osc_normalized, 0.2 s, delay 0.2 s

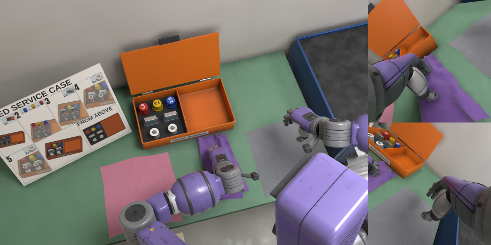R 401 -237 143, 1 0 -100, 100 4 1, 47, tips 15 16 124, 24 78 125, 7 78 125, -10 40 66. L 416 7 18, 0 0 -100, -98 18 0, 60, tips 15 -9 124, 21 -85 125, 4 -85 125, -12 -85 122. Base. Camera 69 255 1300, 39 -13 -91, -38 -93 -3

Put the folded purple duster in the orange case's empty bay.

[0.000, 0.000, 0.000, 0.000, 0.000, 0.000, 0.02, 0.000, 0.000, 0.000, 0.000, 0.000, 0.000, 0.000, 0.000, 0.000, 0.000, 0.000, 0.000, 0.000, 0.000, 0.000, 0.000, 0.000, 0.000, -0.27, 0.000, 0.000, 0.000, 0.000, 0.000, 0.000, 0.000, 0.001, 0.006, 0.000, 0.000, 0.000, 0.000, 0.000, 0.000]
